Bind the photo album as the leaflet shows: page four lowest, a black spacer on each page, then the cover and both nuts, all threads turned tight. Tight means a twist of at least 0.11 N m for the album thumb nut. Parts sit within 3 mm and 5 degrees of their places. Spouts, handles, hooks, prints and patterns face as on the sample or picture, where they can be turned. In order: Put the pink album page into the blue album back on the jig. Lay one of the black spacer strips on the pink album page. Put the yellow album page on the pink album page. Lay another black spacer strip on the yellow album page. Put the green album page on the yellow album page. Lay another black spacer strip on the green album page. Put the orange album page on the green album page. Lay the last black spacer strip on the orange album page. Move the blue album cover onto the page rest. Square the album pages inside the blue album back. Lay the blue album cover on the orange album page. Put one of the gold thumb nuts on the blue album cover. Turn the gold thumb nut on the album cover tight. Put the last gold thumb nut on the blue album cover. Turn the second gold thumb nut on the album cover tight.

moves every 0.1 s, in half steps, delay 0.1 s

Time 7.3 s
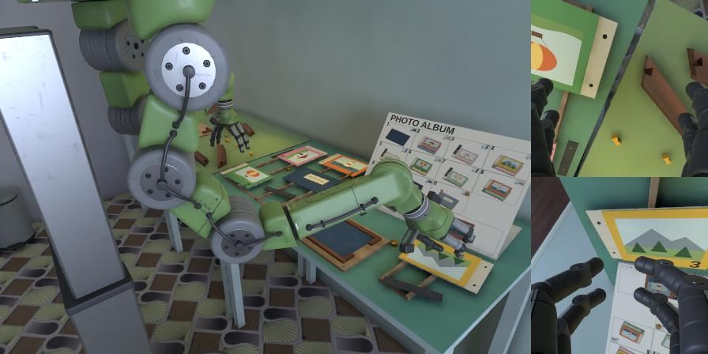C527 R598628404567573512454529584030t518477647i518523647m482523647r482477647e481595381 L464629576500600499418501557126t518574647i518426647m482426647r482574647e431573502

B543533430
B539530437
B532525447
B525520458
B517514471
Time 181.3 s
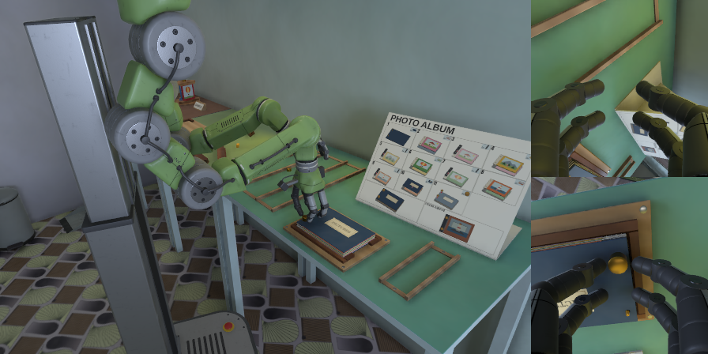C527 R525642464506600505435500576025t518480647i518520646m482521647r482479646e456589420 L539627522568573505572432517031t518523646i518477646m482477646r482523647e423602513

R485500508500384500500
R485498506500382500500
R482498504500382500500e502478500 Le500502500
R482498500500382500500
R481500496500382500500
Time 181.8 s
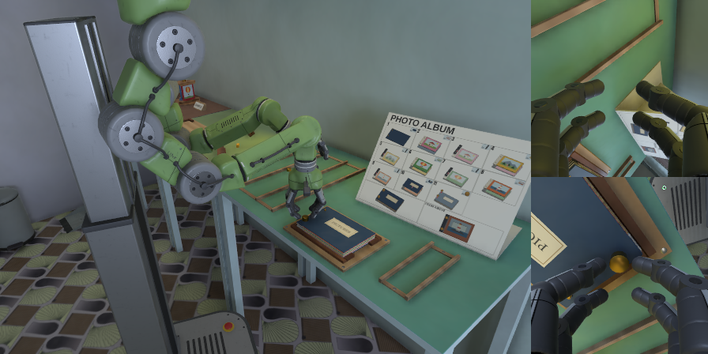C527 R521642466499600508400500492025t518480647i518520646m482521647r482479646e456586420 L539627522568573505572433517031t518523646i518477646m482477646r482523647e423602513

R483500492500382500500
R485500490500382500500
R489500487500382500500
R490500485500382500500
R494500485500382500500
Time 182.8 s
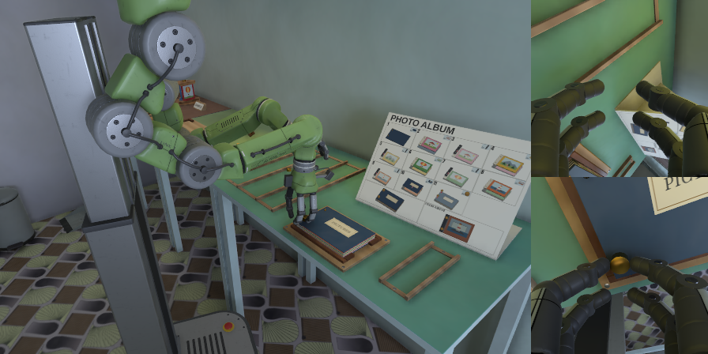C527 R517642460492600497534500406018t518484647i518518647m482515647r482483646e457577421 L539627522568573505572432517031t518523646i518477646m482477646r482523647e423602513

Rt500505498i500494498m500494498r500505498
Rt500509496i500487495m500488495r500510496
R498498500500508500500t500512495i500482493m500484493r500513494
R496498502500528500500m500488494
R497498506500554498500t500512495i500483493r500508497
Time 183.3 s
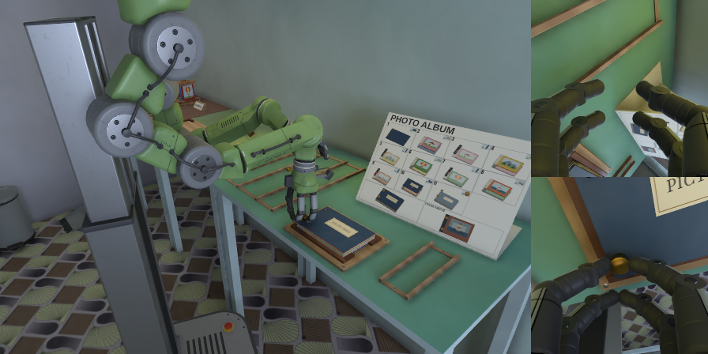C527 R518642460492600497532500405015t518485646i518516646m482505643r482492643e457577421 L539627522568573505572432517031t518523646i518477646m482477646r482523647e423602513

R497498510500586498500
R499498514502606500500m500493497
R503498514502616500500
R505498514500618500500
R507498511500618500500
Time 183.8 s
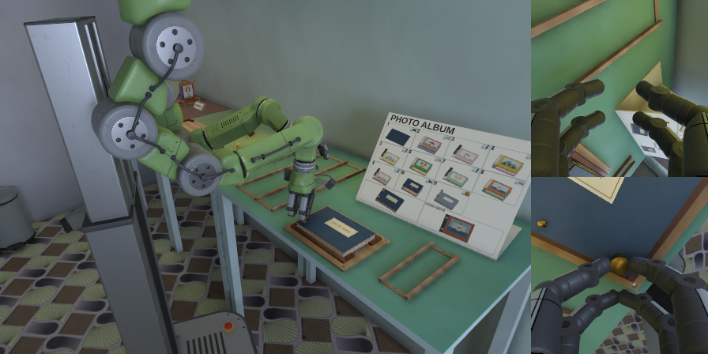C527 R518642464493600505441500419014t518485646i518516646m482505643r482493643e457583420 L539627522568573505572432517031t518523646i518477646m482477646r482523647e423602513

R511498511500618500500
R513498507500618500500
R513498505500618500500
R514498501500618500500
R514498497500618500500
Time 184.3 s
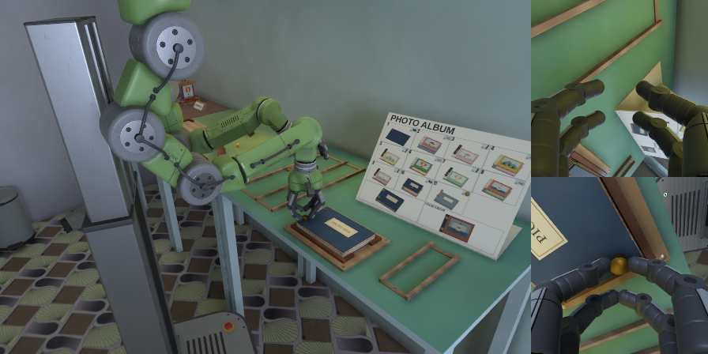C527 R522642466500600509400500500014t518485646i518516646m482505643r482493643e456587420 L539627522568573505572432517031t518523646i518477646m482477646r482523647e423602513

R513498493500618500500
R511498491500618500500e500506500
R509498489500618500500e500504500
R507498485500618500500
R504498483500618500500
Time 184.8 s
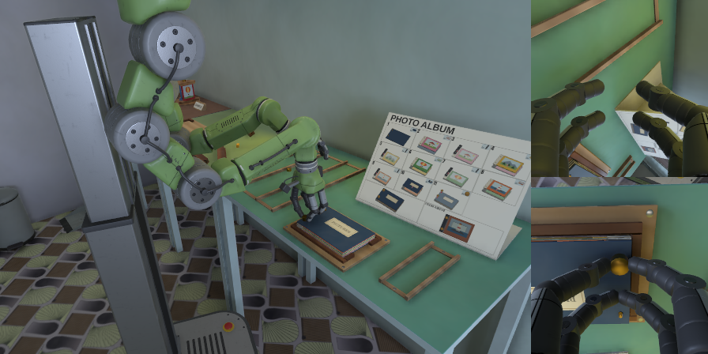C527 R525642463507600505450500587014t518485646i518516646m482505643r482493643e456590420 L539627522568573505572432517031t518523646i518477646m482477646r482523647e423602513

R502498484500618500500
R498498484500618500500
R494498485500618500500
R490498485500618500500
R488498485500618500500
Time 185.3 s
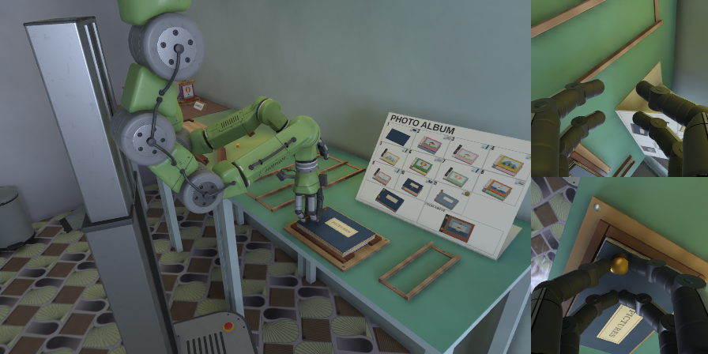C527 R525642459508600496550500586014t518485646i518516646m482505643r482493643e457593421 L539627522568573505572432517031t518523646i518477646m482477646r482523647e423602513

R487498489500618500500
R485498492500610500500
R487498495500590500500
R490498497500564500500t500508497i500489496m500495498r500505498
R496498498500532500500t500502499i500497499m500499499r500501499
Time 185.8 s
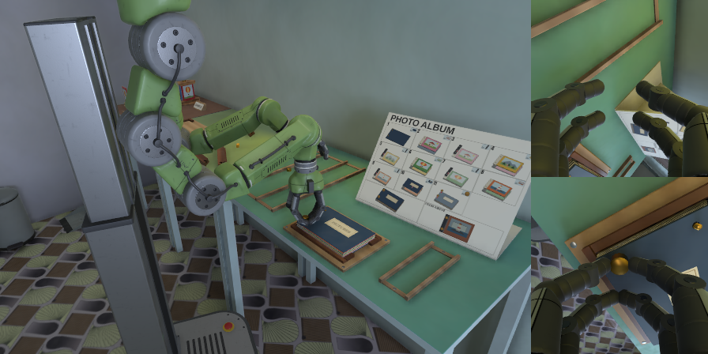C527 R522642457501600492599500512014t518485646i518516646m482505643r482493643e458595421 L539627522568573505572432517031t518523646i518477646m482477646r482523647e423602513

R498498498500510500500t500499500i500501500m500501500r500499500
Rt500499500i500502500m500501500r500499500
Rt500499500i500503500m500502500r500498500
Rt500498500i500503500m500503500r500497500
Rt500497499i500503500m500504500r500496500
Ri500501500m500503500
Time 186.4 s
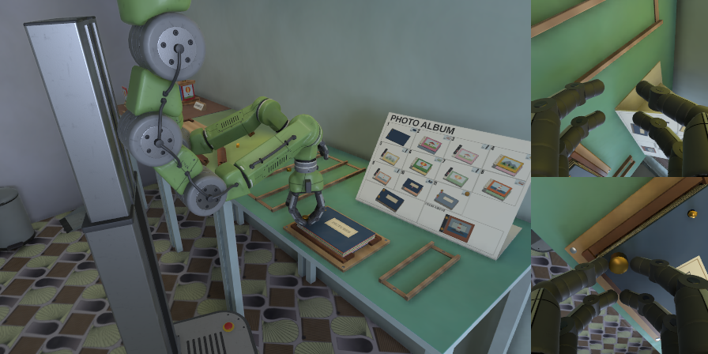C527 R522642457501600491600500503022t518481647i518519646m482508643r482489643e458595421 L539627522568573505572432517031t518523646i518477646m482477646r482523647e423602513

Rt500499500m500508502r500494502
Rm500509502r500494502
R498498500500494500500i500501500m500509502r500494502
R502498500500474500500r500496501
R506498501500446500500m500503501r500497501
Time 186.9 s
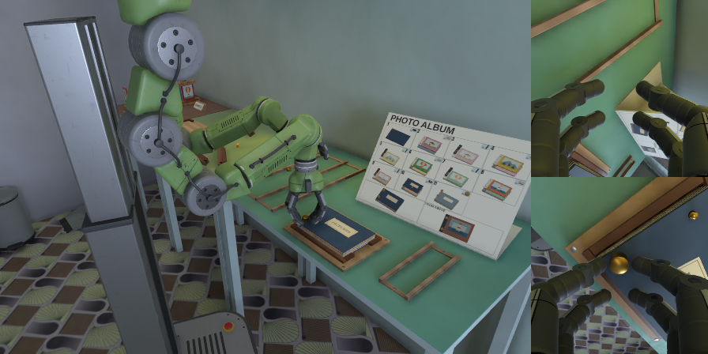C527 R522642457501600491600500506024t518480647i518520646m482518645r482482645e458595421 L539627522568573505572432517031t518523646i518477646m482477646r482523647e423602513

R510498503500414500500m500502501e498488498
R513498505500394500500e496486496 Le498492500
R511498509500384500500
R507500511500382500500
R507498513500382500500
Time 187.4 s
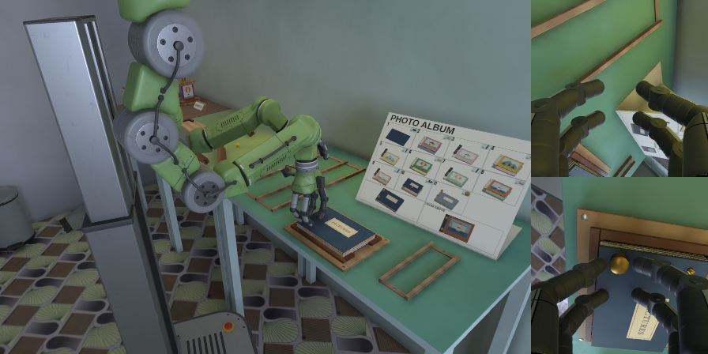C527 R525642459506600495562500579025t518480647i518521646m482520646r482480646e457593421 L539627522568573505572432517031t518523646i518477646m482477646r482523647e423601513

R503498514500384500500
R500498516500384500500
R498498516502382500500
R493500515500382500500
R489500513500384500500
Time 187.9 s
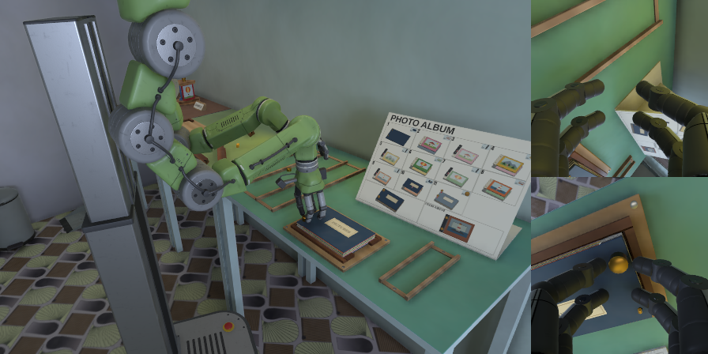C527 R526642463507600503462500593025t518480647i518521646m482520646r482480646e457591420 L539627522568573505572432517031t518523646i518477646m482477646r482523647e423601513

R487498511500382500500
R485500508500382500500e498482498 Le500502500
R485498506502382500500
R482498504502384500500
R482498500500384500500
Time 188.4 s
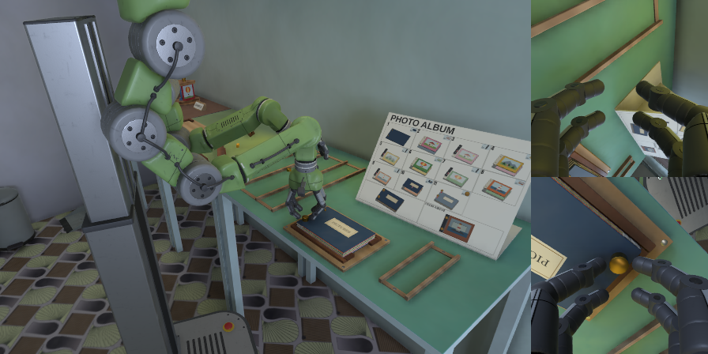C527 R522642466501600509401500513025t518480647i518521646m482520646r482480646e456587420 L539627522568573505572432517031t518523646i518477646m482477646r482523647e423602513

R481500496500382500500
R483500492500382500500
R485498490500382500500
R489500487500382500500
R490502485500382500500
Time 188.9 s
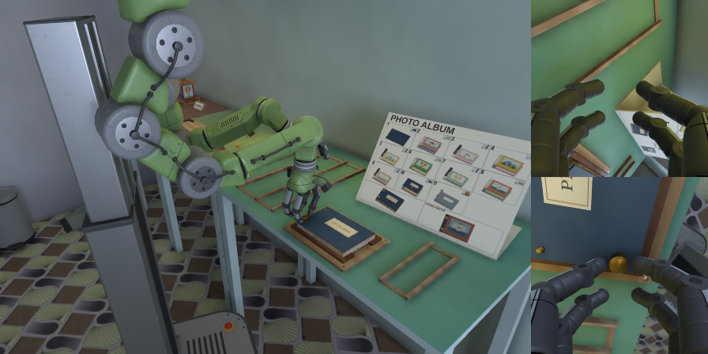C527 R518642464493600505439500421025t518480647i518521646m482520646r482480646e457583421 L539627522568573505572432517031t518523646i518477646m482477646r482523647e423602513

R494500485502382500500
R497498486502390500500t500504500i500497500m500497500r500503500e500474500 Le500502500
R499498488500410500500t500505500i500495500m500495500r500504500
R497500490500438500500t500505500
R499498494500468498500t500504500i500495500m500495500r500504500
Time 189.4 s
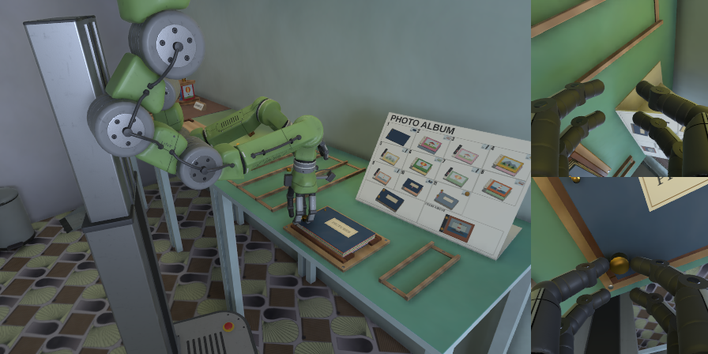C527 R517642460491600498526500404019t518483647i518518646m482517646r482483646e457578421 L539627522568573505572432517031t518523646i518477646m482477646r482523647e423602513

Rt500502499i500498499m500499499r500501499
Rt500506497i500492497m500493497r500507497
R498500500500500500500t500511495i500486494m500488495r500512495
R498500500500506500500t500512495i500484494m500486495r500513495
R496498502500528500500m500490496r500510496
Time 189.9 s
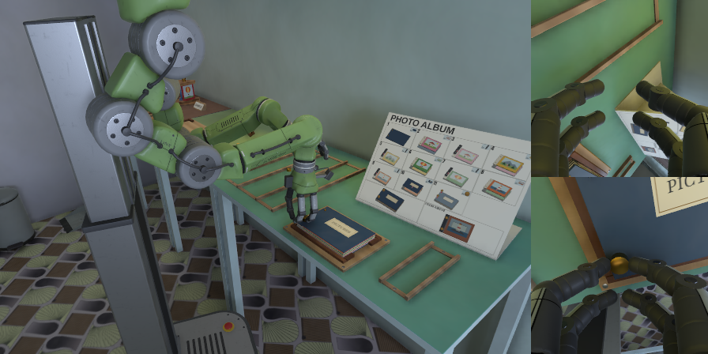C527 R518642460492600497535500406015t518485646i518516646m482507643r482492643e457577421 L539627522568573505572432517031t518523646i518477646m482477646r482523647e423602513

R497498506500556500500t500512496i500484494
R499498510500586500500r500506498
R499498514500606500500
R502500516500616500500
R505500514500618500500
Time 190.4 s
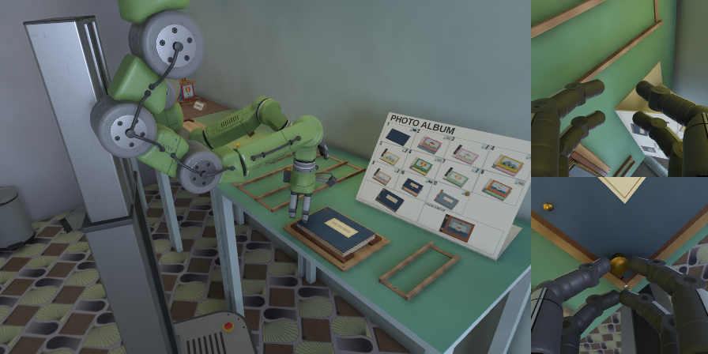C527 R517642463492600502469500405014t518485647i518516646m482506643r482494643e457580421 L539627522568573505572432517031t518523646i518477646m482477646r482523647e423602513

R509500511500618500500
R511500509500618498500
R513500507500618498500
R513498505500618500500
R514500501502618500500
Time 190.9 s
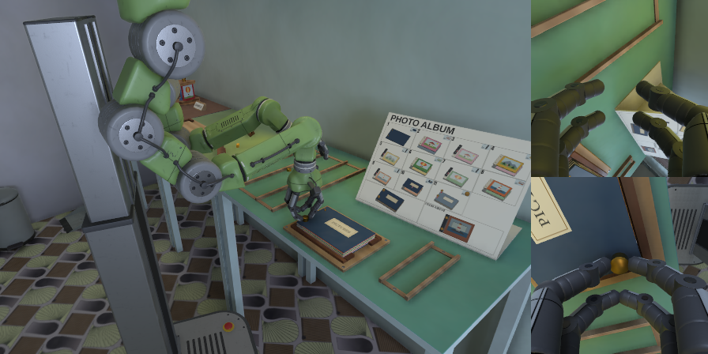C527 R521642465498600508402500479014t518485647i518516646m482506643r482494643e456586420 L539627522568573505572432517031t518523646i518477646m482477646r482523647e423602513

R514500497502618500500
R513498493500618500500
R511500491500618500500
R509500487500618500500
R507500485500618500500
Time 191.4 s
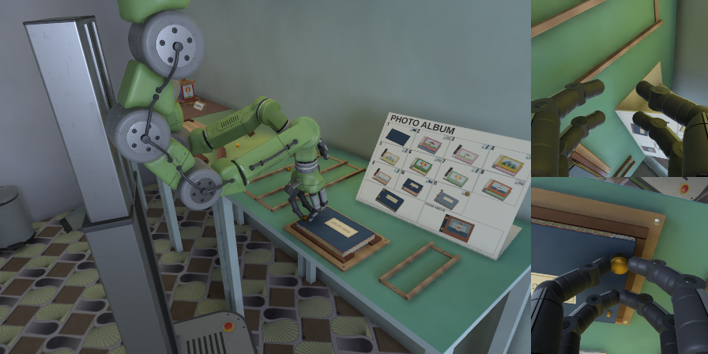C527 R525642464506600506434500575014t518485647i518516646m482506643r482494643e456590420 L539627522568573505572432517031t518523646i518477646m482477646r482523647e423602513

R505500485500618500500
R500500484500618500500
R496500484500618500500
R494498485500618500500e502500502 Le500502500
R490498485500618500500
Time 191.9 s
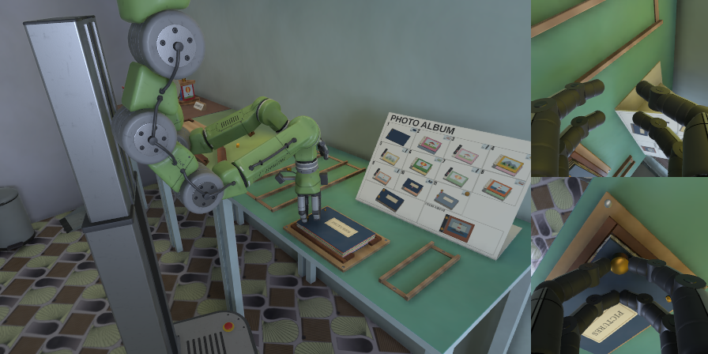C527 R526642460508600497532500595014t518485647i518516646m482506643r482494643e457593420 L539627522568573505572432517031t518523646i518477646m482477646r482523647e423602513

R489500487500618500500
R485500490500618500500
R485498492500610500500
R487500495500590500500
R490500497500564500500t500508496i500490496m500496498r500504498
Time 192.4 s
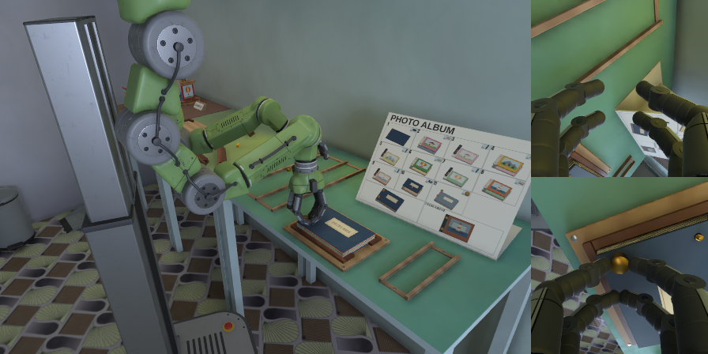C527 R523642457502600492597500524014t518485647i518516646m482506643r482494643e458594421 L539627522568573505572432517031t518523646i518477646m482477646r482523647e423602513

R494498499500532500500t500502499i500498499m500499499r500501499
Rt500499500i500501500m500501500r500499500
Rt500499500i500501500m500501500r500498500
Rt500498500i500502500m500502500r500498500
Rt500498500i500502500m500503500r500497500
Rt500496500i500504500m500504500r500496500
Ri500503500m500506501r500495501
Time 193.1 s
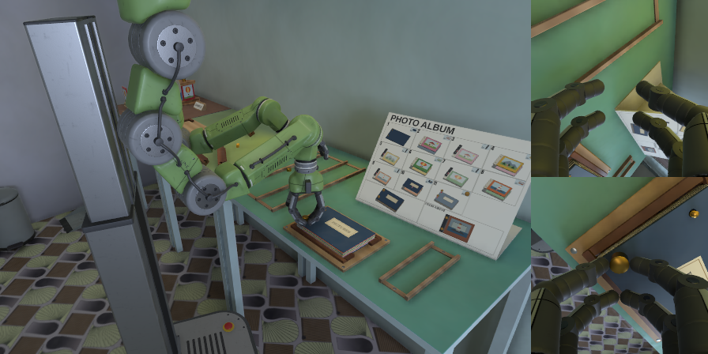C527 R522642457500600492600500503020t518482647i518518646m482508643r482491643e458594421 L539627522568573505572432517031t518523646i518477646m482477646r482523647e423602513

Ri500501500m500508502r500493502
Rm500508503r500493503
R500498500500494500500r500494503
R502498500500474500500m500504502r500496502
R506498499500446500500
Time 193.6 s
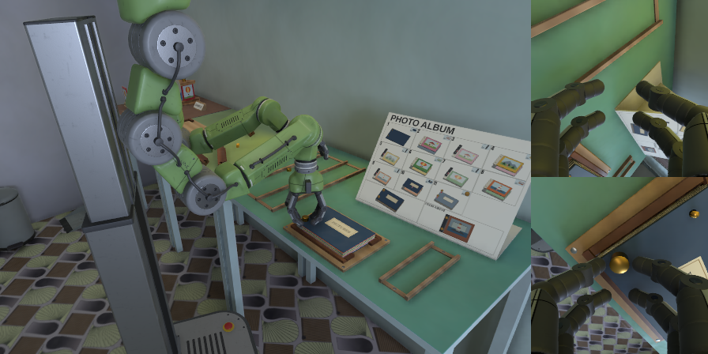C527 R522642457500600492600500504025t518479647i518521646m482518646r482482646e458594421 L539627522568573505572432517031t518523646i518477646m482477646r482523647e423602513

R508498503500414500500r500498500
R513498507500394498500m500501500
R511498509500384498500
R509498511500384500500
R505498514500384500500
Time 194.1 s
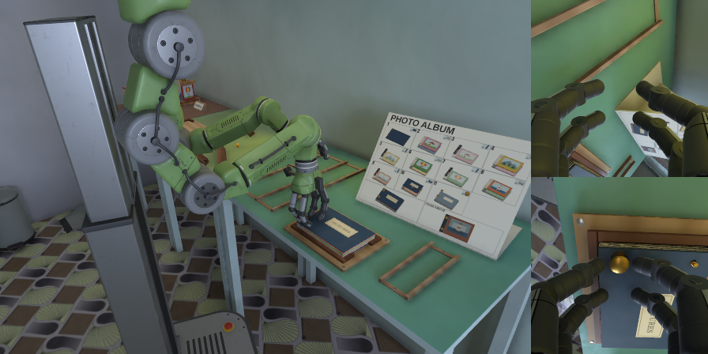C527 R525642458506600494570500572025t518479647i518520646m482520646r482480646e457593421 L539627522568573505572432517031t518523646i518477646m482477646r482523647e423602513

R503500514500384500500e496486496 Le500502500
R500500516500382500500
R498498516500382500500
R493498515500382500500
R489500511500384500500
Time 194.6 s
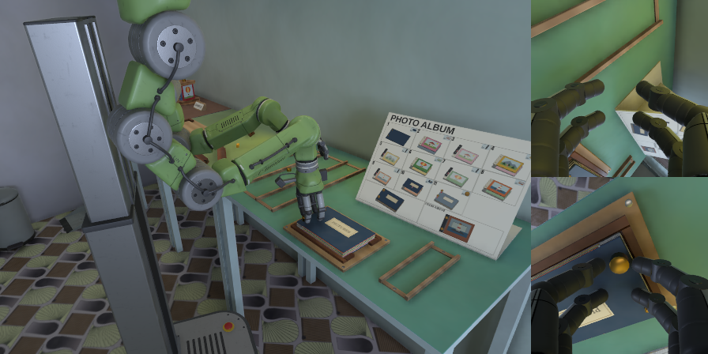C527 R526642463508600502473500596025t518479647i518520646m482520646r482479646e456590420 L539627522568573505572432517031t518523646i518477646m482477646r482523647e423602513

R487498511502384500500
R485498510502384500500
R485500506500382500500
R484500502500382498500
R482498500500382500500
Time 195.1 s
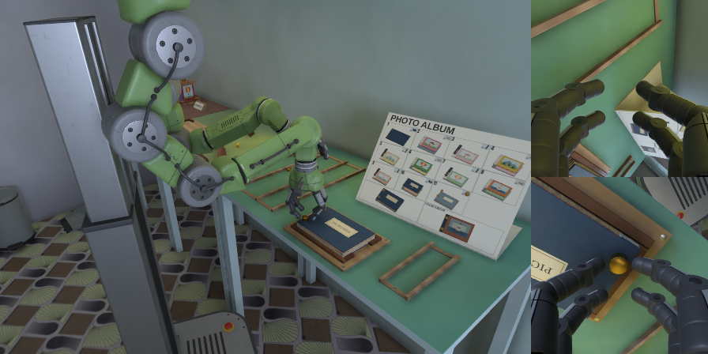C527 R523642465502600508403500525025t518479647i518520646m482520646r482479646e456588420 L539627522568573505572432517031t518523646i518477646m482477646r482523647e423602513

R482498498500382500500
R483498494500384500500e502476502 Le500502500
R485500490500382500500
R487500487500382500500
R490502485500382500500
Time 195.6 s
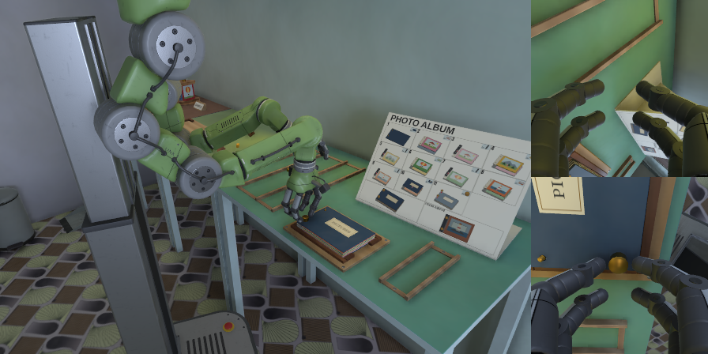C527 R518642464493600505438500422025t518479647i518520646m482520646r482479646e457582421 L539627522568573505572432517031t518523646i518477646m482477646r482523647e423602513

R492502485500384500500
R496500484500390500500t500505499i500497500m500496500r500503500
R497498488500410500500t500506500i500495500m500495500r500504500
R499498490500438500500r500504500
R499498494500468500500t500499500i500495500m500495500r500504500
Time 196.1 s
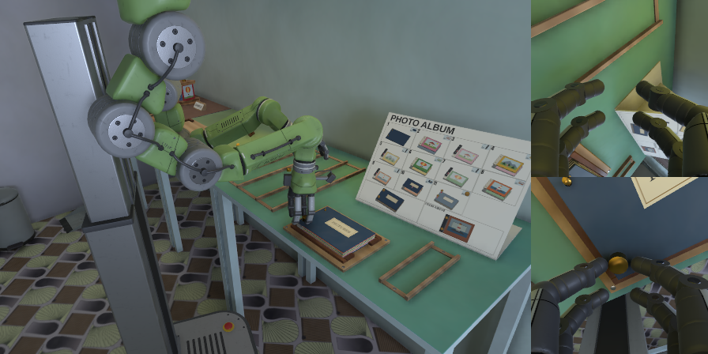C527 R517642460492600498519500402020t518482647i518518646m482518647r482481646e457578421 L539627522568573505572432517031t518523646i518477646m482477646r482523647e423602513

Rt500502499i500498500m500499500r500502500
Rt500507498i500494498m500494498r500506498
Rt500511496i500488495m500489495r500511495
R498500500500508500500t500513495i500484493m500485493r500514494
R498500502500528500500m500489495
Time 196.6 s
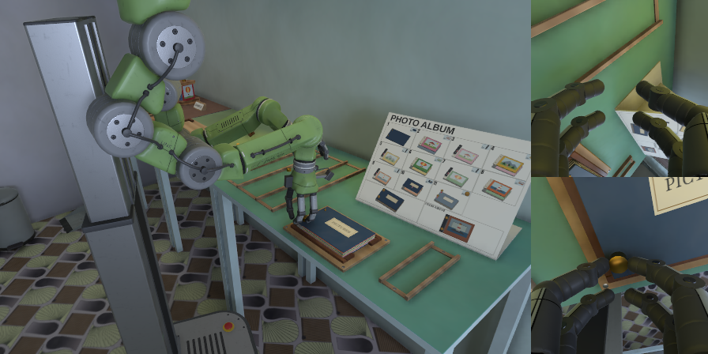C527 R517642460492600497533500406015t518484647i518515646m482510645r482489645e457578421 L539627522568573505572432517031t518523646i518477646m482477646r482523647e423602513

R499498506500554500500t500513495i500484493
R499498510500584498500
R501498514500606498500
R503498514500616500500
R507498513502618500500e498514498
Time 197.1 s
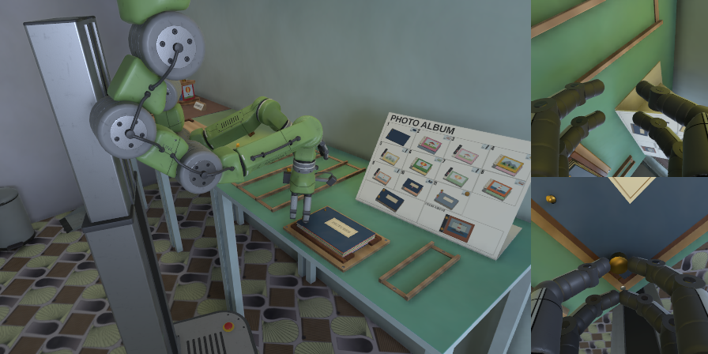C527 R517642462492600501478500402014t518485646i518515646m482505642r482493643e457581421 L539627522568573505572432517031t518523646i518477646m482477646r482523647e423602513

R509498511500618498500
R511498509500618498500
R515498507500616500500
R514498503500618500500
R514498499500618500500
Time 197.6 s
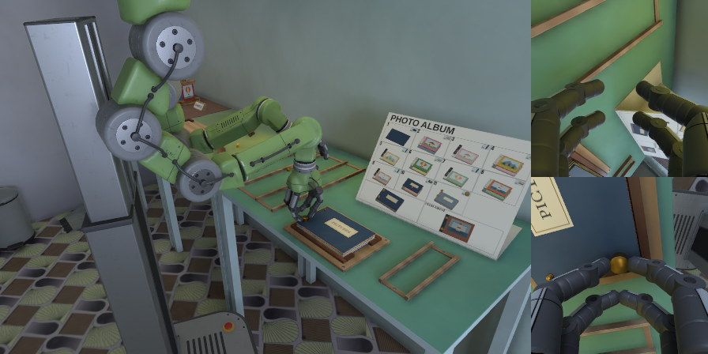C527 R520642465497600508405500470014t518485646i518516646m482505642r482493643e456585420 L539627522568573505572432517031t518523646i518477646m482477646r482523647e423603513

R514498497500618500500
R513498493500618500500
R511498491500618500500
R509498487500616500500
R507498485500618500500
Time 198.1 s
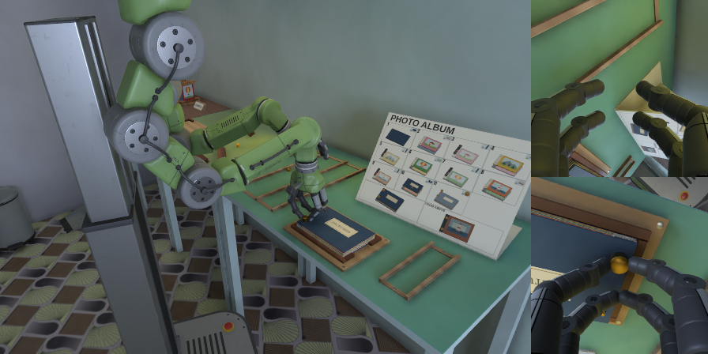C527 R525642464506600506427500568014t518485646i518516646m482505642r482493643e456590420 L539627522568573505572432517031t518523646i518477646m482477646r482523647e423603513

R502498484500618500500
R500498484500618500500
R496498484500618500500
R492498485500616500500
R490498485500616500500e504502504
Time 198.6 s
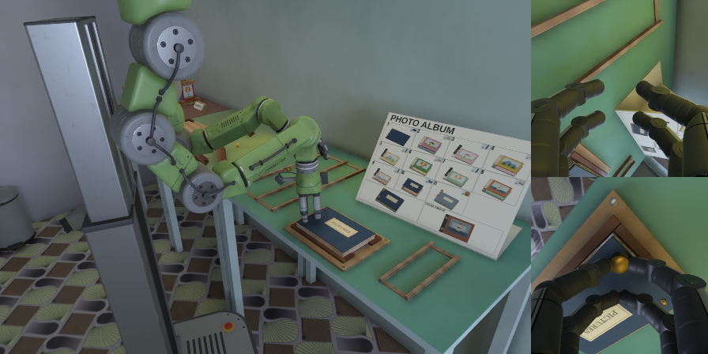C527 R526642460508600498522500597014t518485646i518516646m482505642r482493643e457592420 L539627522568573505572432517031t518523646i518477646m482477646r482523647e423603513

R489498487500618500500e506500503
R485498490500618500500e506502503
R483498494500610500500
R487498495500590500500
R490498499500562500500t500508497i500489496m500496498r500504498
